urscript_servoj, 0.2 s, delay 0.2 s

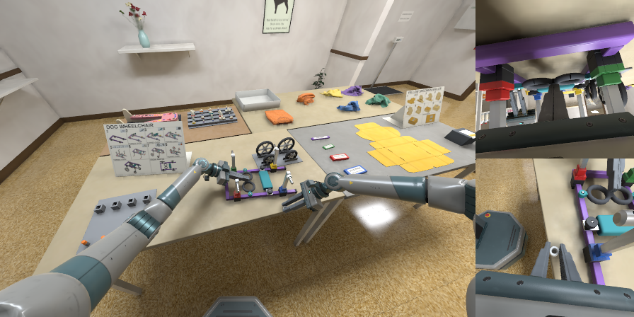R joints 73 56 -110 98 -64 34 -69, 539 -234 12, 4 61 -79, 100 -6 0, 21. L joints 39 14 -40 66 -91 61 -70, 692 -48 43, 10 -87 -48, 99 12 0, 0. Torso joints 805. Base. Head 0 43. Camera 137 -1 710, 73 0 -68, 0 -100 0
servoj([1.2703, 0.9829, -1.9251, 1.7123, -1.1204, 0.5919, -1.2103]) # right
rq_move(214) # right
servoj([0.6869, 0.2394, -0.6927, 1.1524, -1.5913, 1.0623, -1.2198]) # left
rq_move(255) # left
set_torso([0.805])
set_base([0.000, 0.000, 0.0000])
set_head([-0.0017, 0.7466])

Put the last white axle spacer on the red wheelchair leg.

servoj([1.3358, 1.0111, -1.9411, 1.7957, -1.1972, 0.5845, -1.1443]) # right
rq_move(254) # right
servoj([0.6885, 0.2374, -0.6982, 1.1453, -1.6004, 1.0608, -1.2163]) # left
rq_move(245) # left
